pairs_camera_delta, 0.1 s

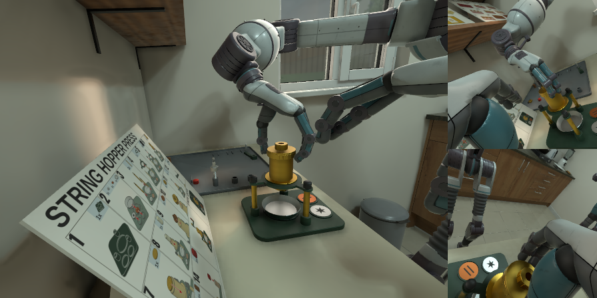R 141 1 492, 7 95 30, 77 14 -62, 71, tips 21 13 153, 34 104 155, 9 104 155. L 205 15 268, -21 76 61, 57 60 -56, 119, tips 21 14 152, 30 -130 154, 6 -130 154. Base. Camera 344, -7 -95 -30

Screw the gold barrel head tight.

R: position x=+0 y=+0 z=+0 rotation rx=+0.3 ry=+0.1 rz=+0.1 grip=-4 thumb thumb_x=+0 thumb_y=+4 thumb_z=+0 index index_x=+0 index_y=-3 index_z=+0 middle middle_x=+0 middle_y=-3 middle_z=+0 | L: position x=+0 y=+0 z=+0 thumb thumb_x=+0 thumb_y=+0 thumb_z=+0 index index_x=+0 index_y=+0 index_z=+0 middle middle_x=+0 middle_y=+0 middle_z=+0 | base forward=+0 left=+0 turn_left=+0.0
